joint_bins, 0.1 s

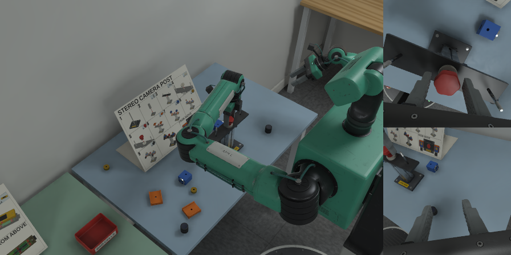R joints -29 60 35 123 -91 62 -27, 472 -445 257, 59 45 -67, 61 -79 0, 48. L joints 79 1 -88 77 -101 89 90, 572 -123 185, -1 0 -100, 23 -97 0, 50. Torso joints 718. Base. Camera -154 943 1444, 46 -53 -71, -75 -66 0

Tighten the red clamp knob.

128 128 128 128 128 128 128 110 128 128 128 128 128 128 128 61 128 128 128 128
